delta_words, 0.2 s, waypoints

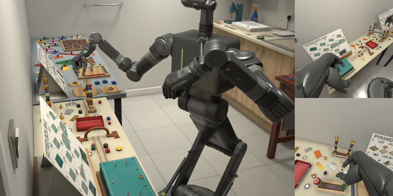R -375 622 1734, 11 92 -38, -99 7 -12, 5, tips 15 32 124, 16 60 125, 7 45 63, -10 42 56, -22 42 51. L 104 451 1041, 0 92 39, 100 -2 6, 29, tips 15 -16 124, 15 -78 125, 6 -44 74, -10 -41 66, -22 -39 59. Base. Camera 826, 0 41 91, 100 -1 0

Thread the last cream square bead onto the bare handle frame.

R right 15 up 2 away 46 ccw 11 close 5t501514496i502487495m500500500r500500500l500500500 L right 0 tipaway 0 open 1t500500500i500500500m500500500r500500500l500500500 B500500500
